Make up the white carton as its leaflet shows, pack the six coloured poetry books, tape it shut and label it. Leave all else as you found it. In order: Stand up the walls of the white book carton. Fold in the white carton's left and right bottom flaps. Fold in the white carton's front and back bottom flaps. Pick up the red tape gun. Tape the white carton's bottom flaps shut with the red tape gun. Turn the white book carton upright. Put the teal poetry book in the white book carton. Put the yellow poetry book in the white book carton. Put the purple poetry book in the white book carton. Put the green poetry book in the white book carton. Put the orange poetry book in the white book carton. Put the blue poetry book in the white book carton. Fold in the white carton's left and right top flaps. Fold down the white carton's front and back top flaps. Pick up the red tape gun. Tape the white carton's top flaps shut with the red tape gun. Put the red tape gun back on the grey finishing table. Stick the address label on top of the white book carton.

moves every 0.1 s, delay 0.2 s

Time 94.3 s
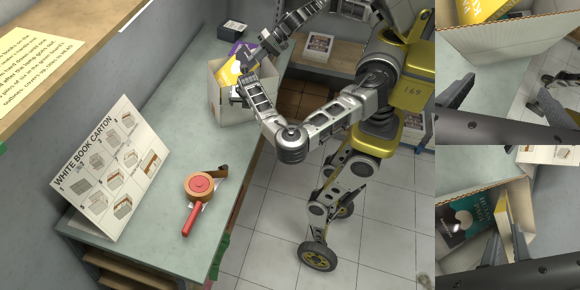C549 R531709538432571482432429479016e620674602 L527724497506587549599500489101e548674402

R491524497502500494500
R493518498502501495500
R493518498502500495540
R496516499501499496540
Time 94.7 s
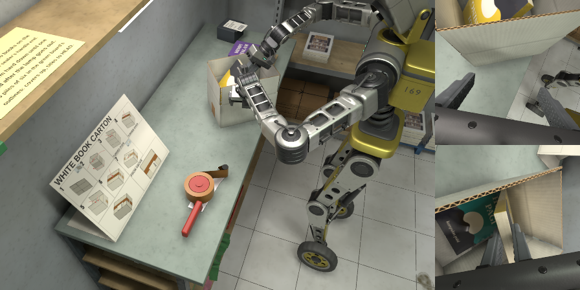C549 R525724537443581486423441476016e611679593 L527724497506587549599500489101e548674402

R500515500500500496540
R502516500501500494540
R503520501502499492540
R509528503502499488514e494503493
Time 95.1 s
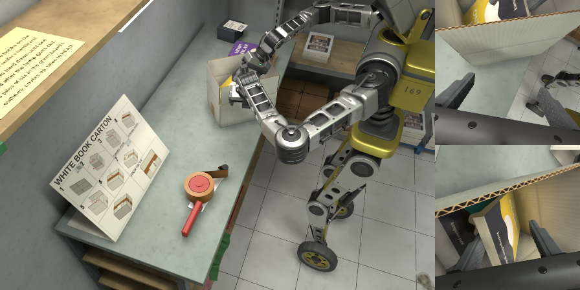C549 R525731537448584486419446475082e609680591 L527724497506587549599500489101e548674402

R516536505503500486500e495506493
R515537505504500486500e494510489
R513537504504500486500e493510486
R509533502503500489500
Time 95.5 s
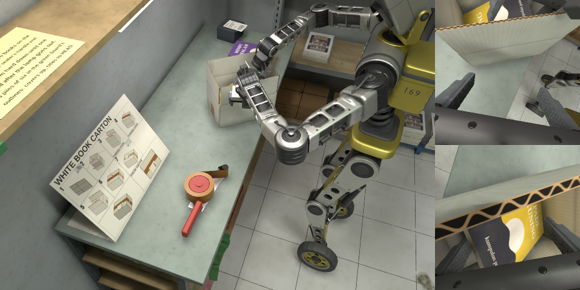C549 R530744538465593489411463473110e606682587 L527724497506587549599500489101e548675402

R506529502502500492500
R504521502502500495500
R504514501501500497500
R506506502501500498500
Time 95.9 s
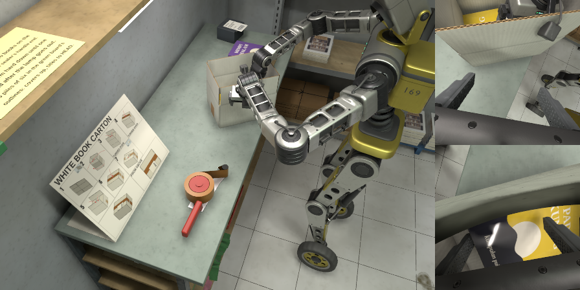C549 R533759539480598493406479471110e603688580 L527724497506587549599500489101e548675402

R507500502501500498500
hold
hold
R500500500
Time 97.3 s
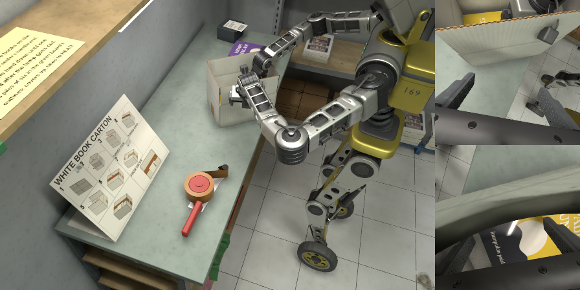C549 R536760540483598495406482471110e604688581 L527724497506587549599500489101e548675402

R496433499499500503500e498467512
R498434499499499505500e503466515
R498434500499500505500
R499434500498500504500
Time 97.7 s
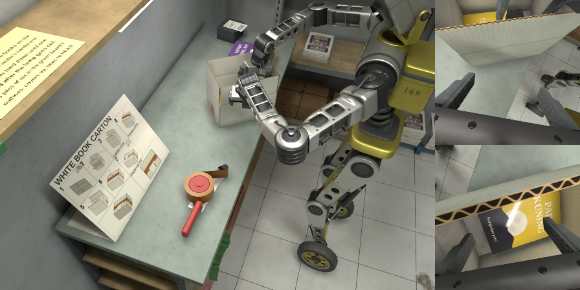C549 R534737539480598494407479471110e603679584 L527724497506587550599500489101e548675402

R499436505498500505500
R499440512499501506500
R497457528499510510500
R495476545500519515500e526490526
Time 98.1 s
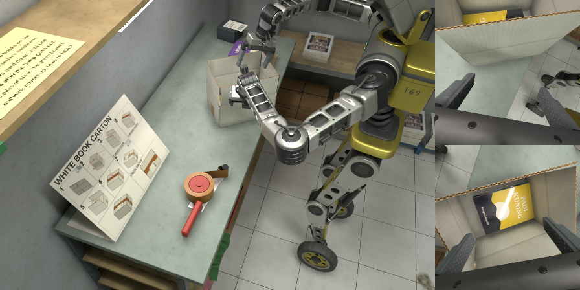C549 R534708541472596492409471472110e605666589 L527724497506587550599500489101e548675402

R495490559500524517500
R496497565500525517500
R498502566501525517500
R500504565501524518500
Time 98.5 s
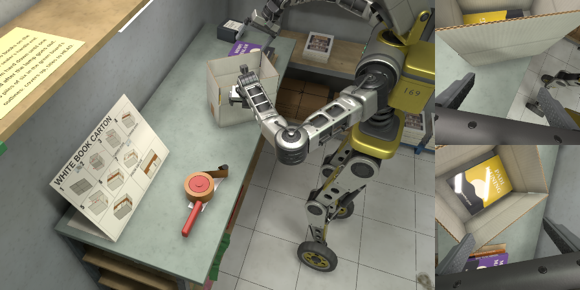C549 R532698566448585506415447503110e620662603 L527724497506587550599500489101e548675402

R505509562501520517500
R510515558502515515500
R517523554503508513500e545516515
R523530549504501512500e551513513
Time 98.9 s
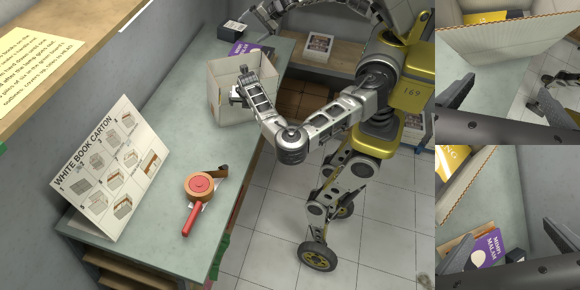C549 R534702594433569526436428525110e636669611 L527724497506587550599500489101e548675402

R526535545505499512500
R525538541505499512500
R519542533504499511500
R513543524504499509500
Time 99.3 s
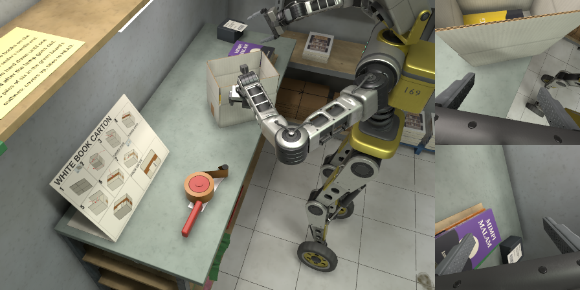C549 R545717614421553531451415520110e657676614 L527724497506587550599500489101e548675402

R508538514503499507500
R504528507502499505500
R501515503
R500505501501500501500
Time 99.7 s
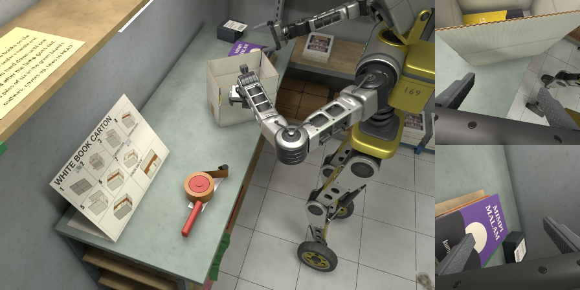C549 R549734621415543531460410516110e663686612 L527724497506587549599500489101e548675402

hold
hold
hold
hold
R499506500500501500500
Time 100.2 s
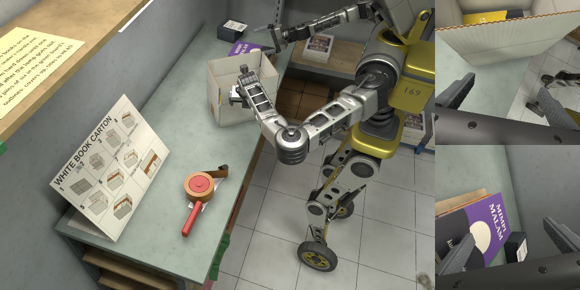C549 R549735621415542532461409515110e663687612 L527724497506587549599500489101e548675402

R498512499500502499500
R499511499
R501506499
R510503497
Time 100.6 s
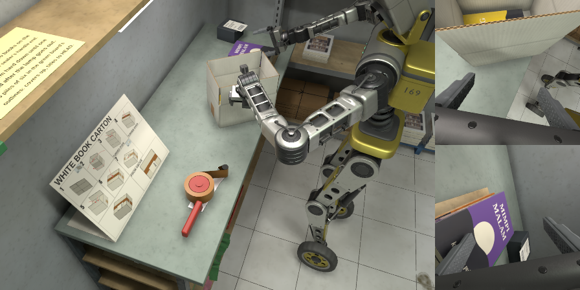C549 R549738621416543533460410515110e662689611 L527724497506587549599500489101e548675402

R519503493500500500500
R523503491
R522502492
R516495494
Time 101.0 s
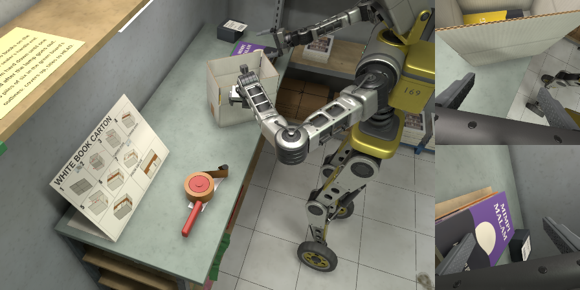C549 R554738619416542533461409515109e666689611 L527724497506587550599500489101e548675402

R511488495
R522490492
R536500487
R537513486
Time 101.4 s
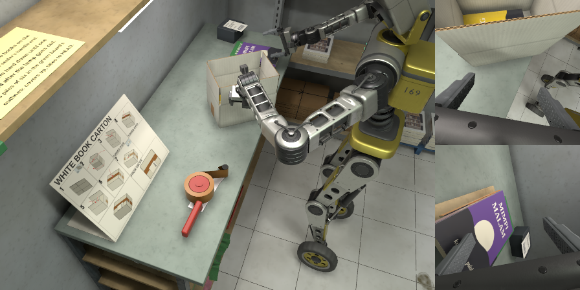C549 R561735616416542533461409515110e672686612 L527724497506587549599500489101e548675402

R529524489
R512530495
R495528502e488516498
R479517508e480515500
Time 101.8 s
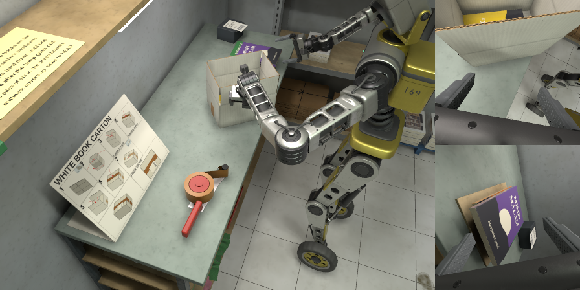C549 R575743611416542533460409515110e682683610 L527724497506587550599500489101e548675402

R469505512
R473500510
R481499507
R491497503
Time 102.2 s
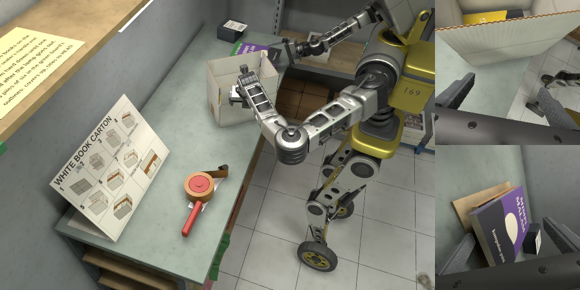C549 R564749615416542533461409515110e673690610 L527724497506587549599500489101e548675402

R499494500500500500460
R503488499500500500460
R504481499500500500460
R505477498500500500460
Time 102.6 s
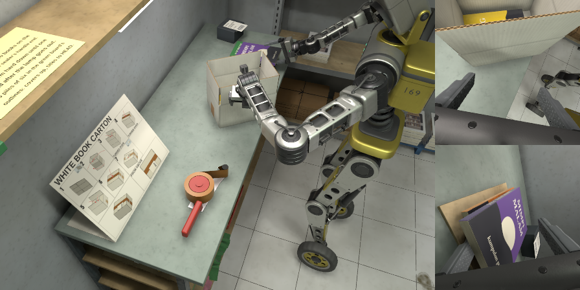C549 R563746616416542533461409515070e672689610 L527724497506587549599500489101e548675402

R506476498500500500460
R503484499500500500468
R501495499
hold
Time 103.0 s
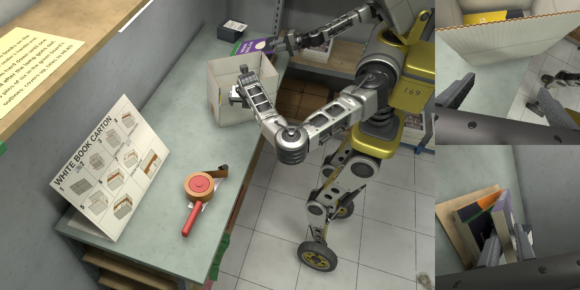C549 R565737615416542533461409515016e675685611 L527724497506587550599500489101e548675402

hold
hold
hold
R499474499
R499447498
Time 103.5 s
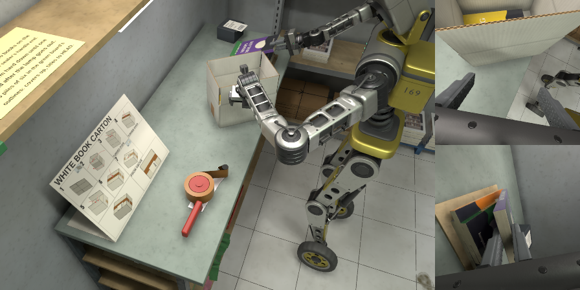C549 R565737615416542534461409515016e675684612 L527724497506587549599500489101e548675402

R498434498
R497436497
R492437495501499502500
R486441490501497501500
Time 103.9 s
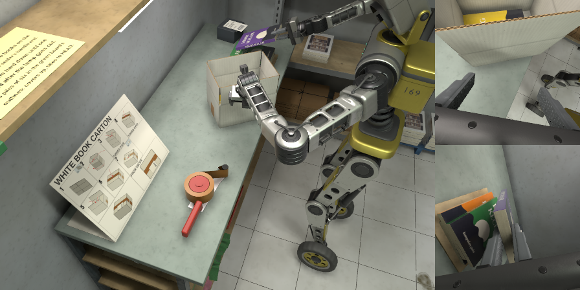C549 R564719614416544533459410516016e678676613 L527724497506587549599500489101e548675402

R475448482501491500500e480490505
R466455474500485500500
R463463466500484500500
R465471457500484500500
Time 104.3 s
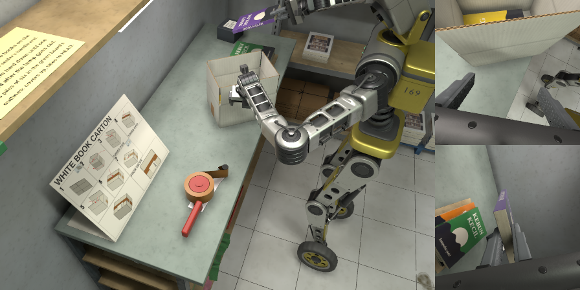C549 R556691608414545524457411512016e670669615 L527724497506587549599500489101e548675402

R473479448500484499500
R482486442500485499500
R490491438500486499500e469495496
R495494437501487499500e470494495
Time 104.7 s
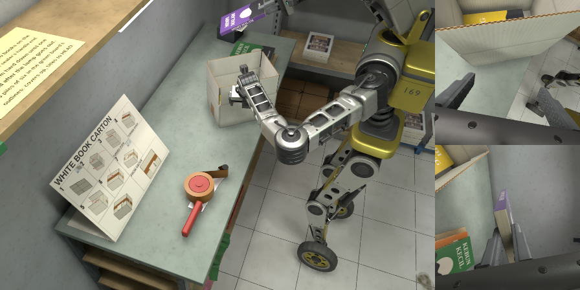C549 R542680587412548502452412502016e653668615 L527724497506587549599500489101e548675402

R497496437501488499500
R497498437500488498500
R497505439500487498500
R497513445501488497500
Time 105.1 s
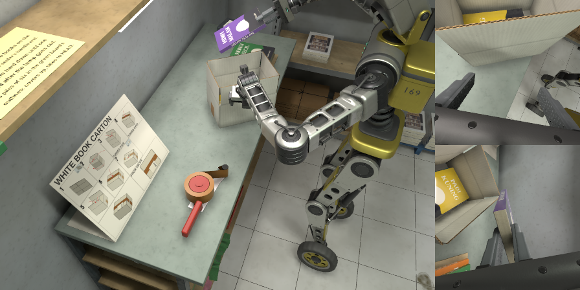C549 R539678563415551487450414492016e642666613 L527724497506587549599500489101e548675402

R499510468500493498500
R500502490
R501499500500500501500
R500499501
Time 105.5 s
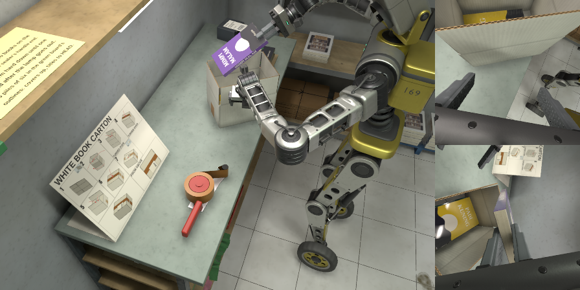C549 R538682540421555474447416484016e628667608 L527724497506587549599500489101e548675402

R498503500500500500500
R493524499502500496500
R488547497503500491500
R485557495504500488500e480512487
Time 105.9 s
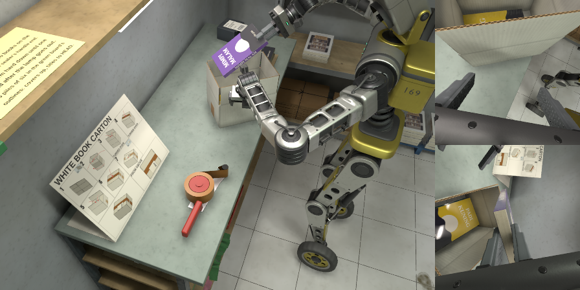C549 R537684540421556474446417483016e627668607 L527724497506587549599500489101e548675402

R485556495504500488500
R486546495504500490500
R488537496503500491500
R490526497503500493500
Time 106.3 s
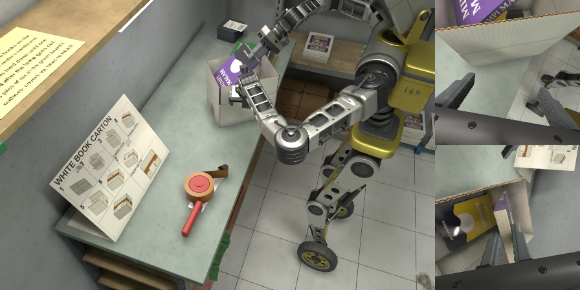C549 R531709538433571478432430479016e617674600 L527724497506587549599500489101e548675402

R493520497502500495500
R494516498501500497500
R494516499502500496540
R496515499502500495540
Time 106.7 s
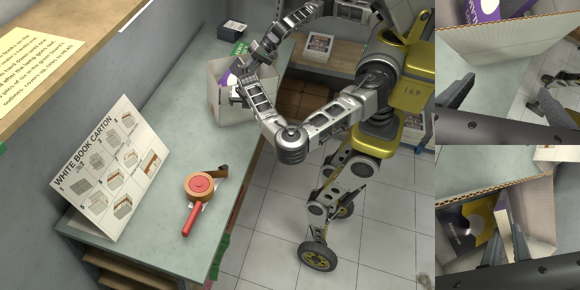C549 R527719537441578480425438476016e613676596 L527724497506587549599500489101e548675402

R499515499502500496540
R501516500502500494540
R502519501503500491540
R508527502504500488521
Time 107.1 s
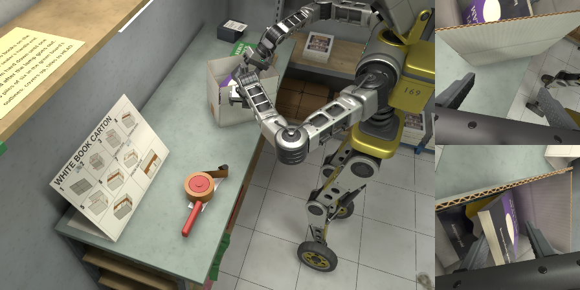C549 R525726536447583483421444475058e610677592 L527724497506587549599500489101e548675402

R514534504505500486500
R515537505505500485500
R513537504504500485500
R509533503504500489500e492508486
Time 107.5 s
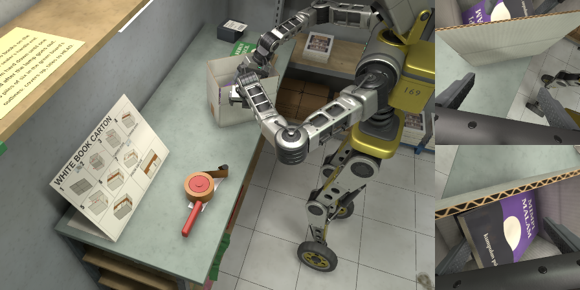C549 R529738537462592488413460472110e606680588 L527724497506587549599500489101e548675402

R506528502503500492500e494508488
R504520501502500495500e496507491
R504513501501500497500
R506506502501500498500
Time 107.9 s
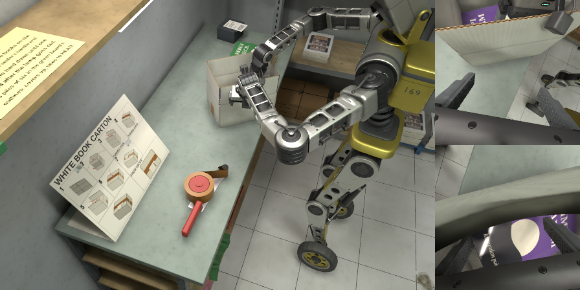C549 R533754539481598493407479470110e603685581 L527724497506587549599500489101e548675402

R507501502501500498500
R504498502
hold
R500500500
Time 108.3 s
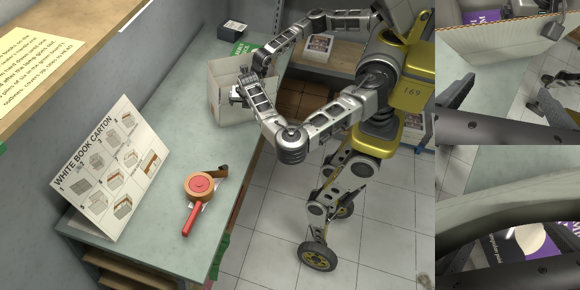C549 R536756539484598494406483470110e603685582 L527724497506587550599500489101e548675402

hold
R500496500
R497472499
R495445498
R496433499499500503500e498466510
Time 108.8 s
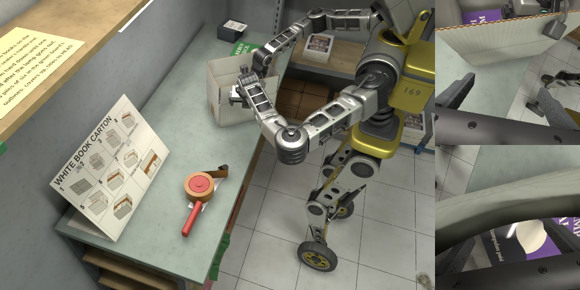C549 R536755540484599494406483470110e603685582 L527724497506587549599500489101e548675402

R497433499498500505500
R498434500498501506500
R498435501498501506500
R498440511499503507500
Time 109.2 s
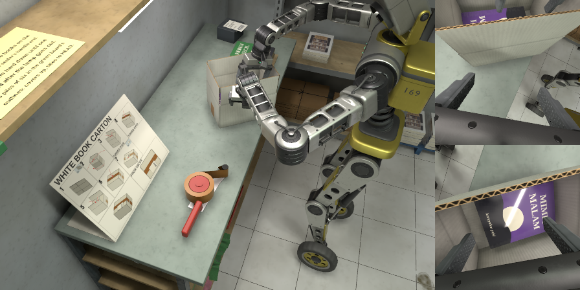C549 R534728539479598493407478470110e603672586 L527724497506587550599500489101e548675402

R497449524499507509500e517476518
R496468541499515513500
R495486555500522516500
R494496563501525518500
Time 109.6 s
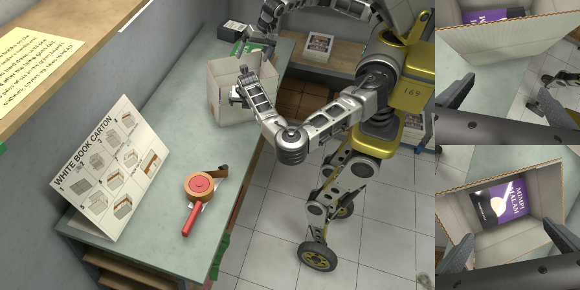C549 R533702544467594493409467476110e608660592 L527724497506587550599500489101e548675402

R495500567501525518500
R499504566501525518500
R503508564501524517500
R509515561502517515500e539514518
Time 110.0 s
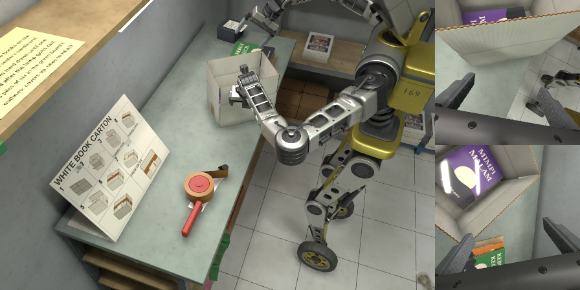C549 R531698571444582510418443508110e622662604 L527724497506587550599500489101e548675402

R516522557503508513500e545515517
R523530552503502511500e549518514
R526535548504500510500e549518510
R527537545505499511500e546518505
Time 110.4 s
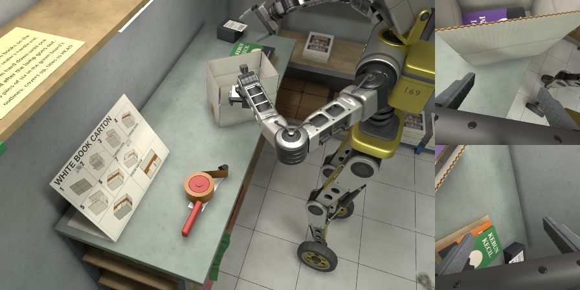C549 R537706601430565529440424525110e645671613 L527724497506587550599500489101e548675402

R525539542505499512500e540518501
R520541535504500510500
R514543525503500508500
R508538515502499506500
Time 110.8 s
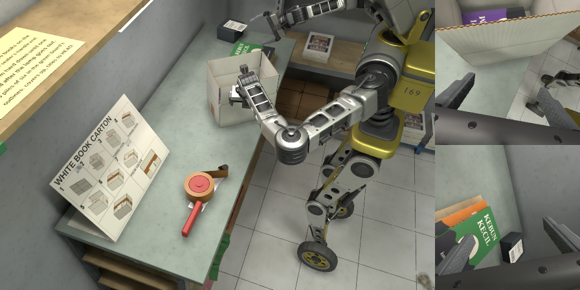C549 R548723621420550532453414519110e662679614 L527724497506587550599500489101e548675402

R504530507502499504500
R501516503
hold
hold
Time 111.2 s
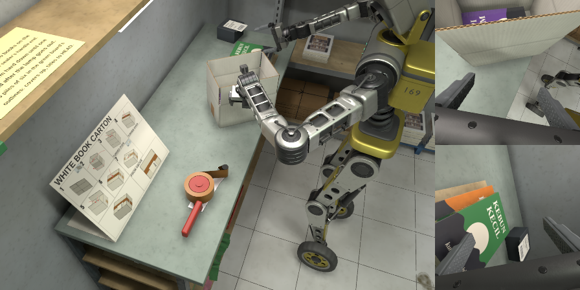C549 R551738627416543532460410516110e664686612 L527724497506587549599500489101e548675402

hold
R501506501501499501500
R501512501501497501500
R500512500
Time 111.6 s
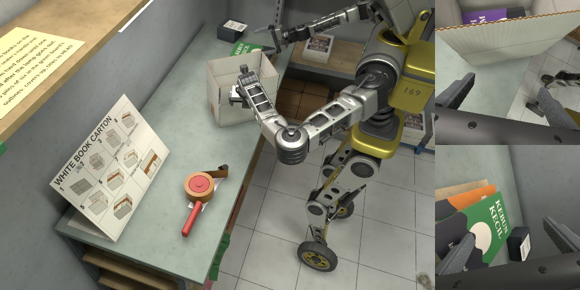C549 R551739627416542533460409515110e664687612 L527724497506587549599500489101e548675402

R501507500
R509503496
R519504493
R524504492
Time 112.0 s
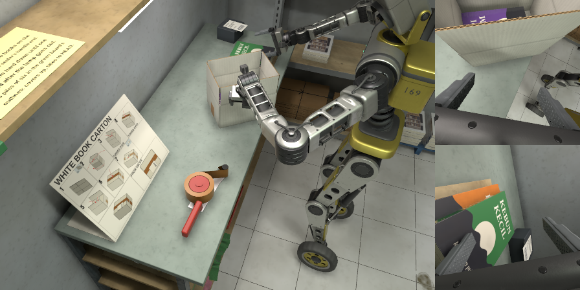C549 R553742626414541531461409514109e666690611 L527724497506587550599500489101e548675402

R523502493
R516495495
R512489496
R522490492
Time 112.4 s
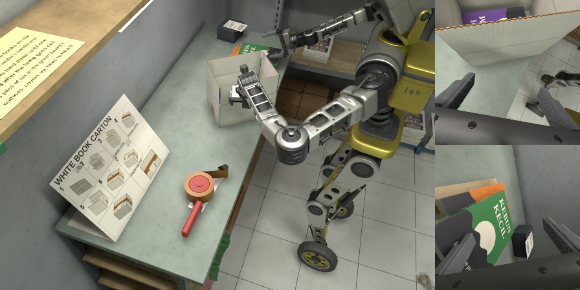C549 R561742624414542531461409514110e672688611 L527724497506587550599500489101e548675402

R536500487
R537514487
R529525490
R512530496
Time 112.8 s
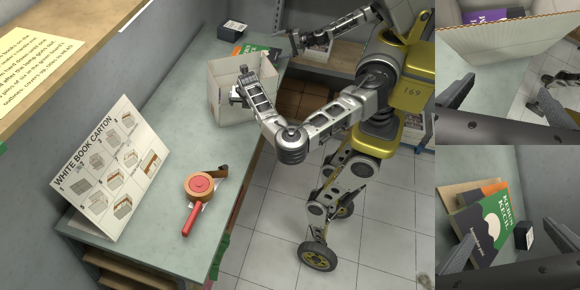C549 R575742619415542531460409514110e683682610 L527724497506587550599500489101e548675402

R494527502
R478517507e481519499
R470505511e477513501
R473500510e480508501
